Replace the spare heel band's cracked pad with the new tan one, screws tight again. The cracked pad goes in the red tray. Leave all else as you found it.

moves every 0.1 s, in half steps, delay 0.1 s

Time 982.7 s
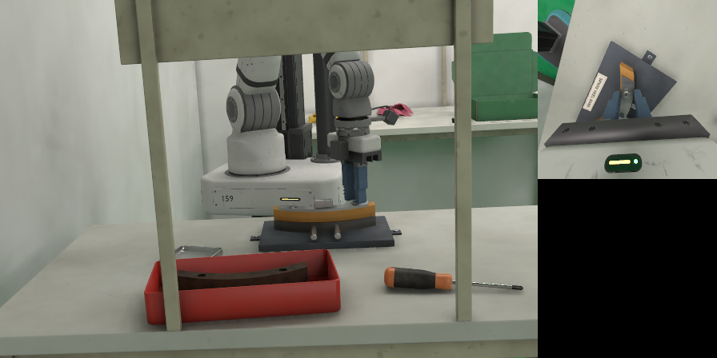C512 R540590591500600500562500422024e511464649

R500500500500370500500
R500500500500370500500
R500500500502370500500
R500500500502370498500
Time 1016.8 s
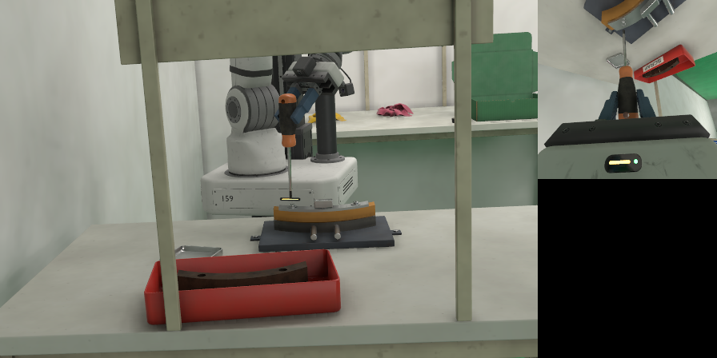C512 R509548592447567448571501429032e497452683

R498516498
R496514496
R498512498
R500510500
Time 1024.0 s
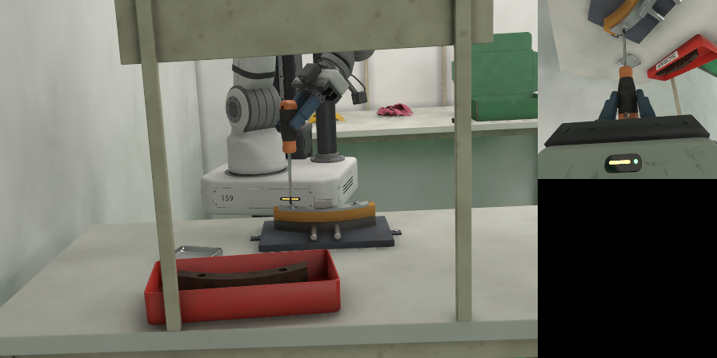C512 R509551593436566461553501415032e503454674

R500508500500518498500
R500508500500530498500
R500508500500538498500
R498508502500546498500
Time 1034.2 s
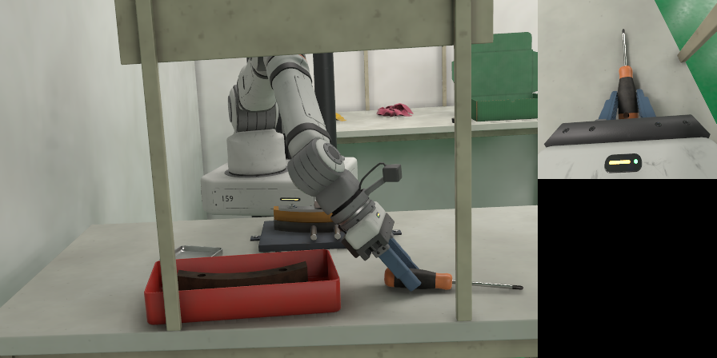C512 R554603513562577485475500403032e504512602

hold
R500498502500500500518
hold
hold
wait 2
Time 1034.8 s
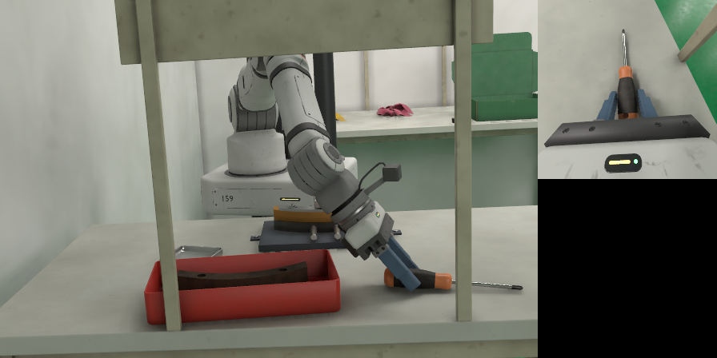C512 R554603513561577485475500403041e504512602

R500500500
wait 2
R500496500
R492478503
R484456503
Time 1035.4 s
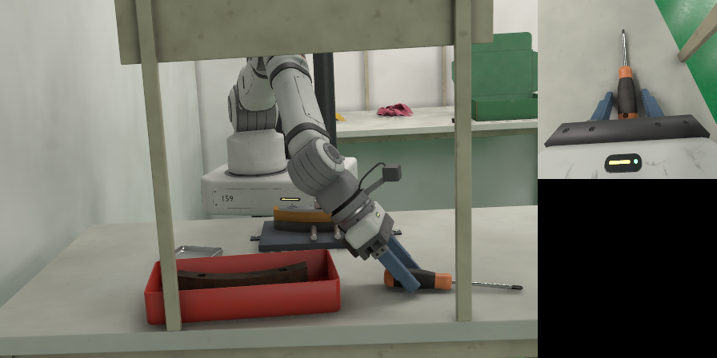C512 R554603513562577485475501403050e504512602

R476432506498502500500
R475420508498502500500
R476412506494502501500
R480414504490504499500
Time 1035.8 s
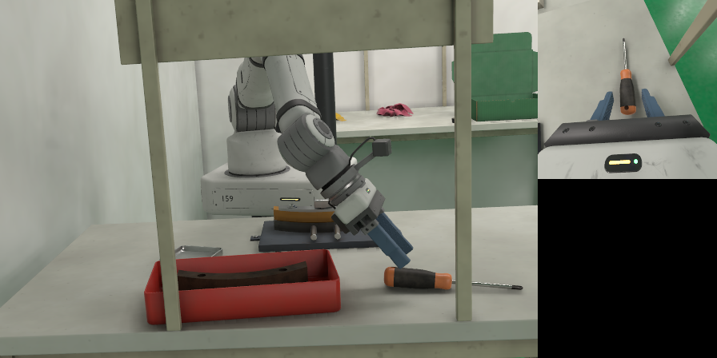C512 R550592514561577483474499403050e501504606

R484428501490504499500
R488450501492504499500
R494476501
hold
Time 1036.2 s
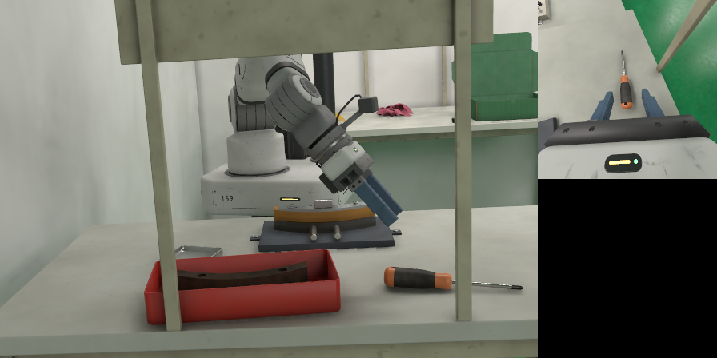C512 R547577515561575477472494404050e499494612

R500498500
hold
hold
hold
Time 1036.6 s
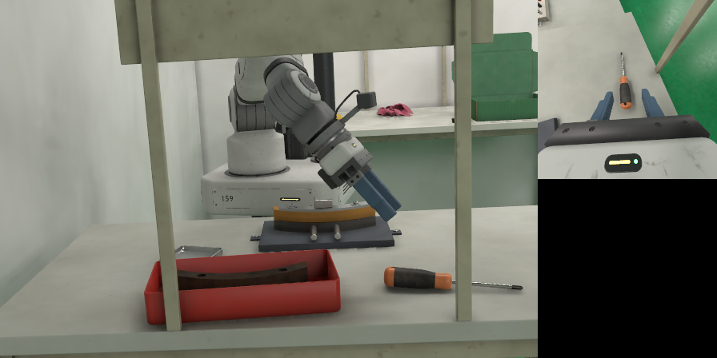C512 R546576515561575476472493404050e499493612

hold
hold
hold
hold
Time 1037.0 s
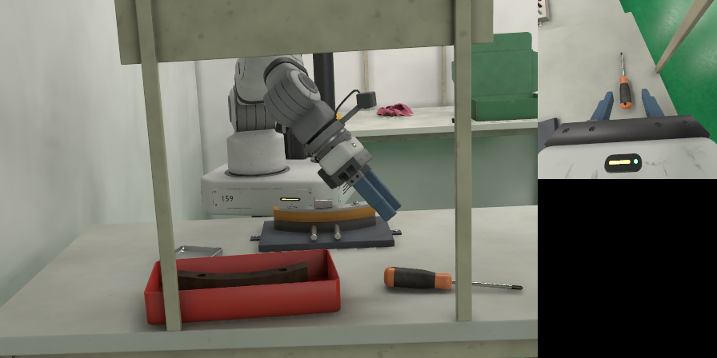C512 R546576515561575476472493404050e499493612

done
